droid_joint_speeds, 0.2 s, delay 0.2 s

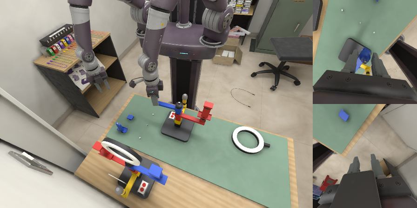R joints 18 37 17 105 0 23 -68, 419 -305 197, -1 0 -100, 77 -64 -1, 33. L joints -30 30 31 94 -6 26 147, 394 8 194, 1 4 -100, -93 -37 -3, 39. Torso joints 841. Base. Camera 806 265 765, -53 -33 -78, -41 90 -11

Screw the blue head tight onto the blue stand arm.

[0.00, 0.00, 0.00, 0.00, 0.00, 0.00, 0.00, 0.64, 0.00, 0.01, -0.02, 0.02, -0.02, 0.00, -0.87, 0.94, 0.000, 0.000, 0.000, 0.00]
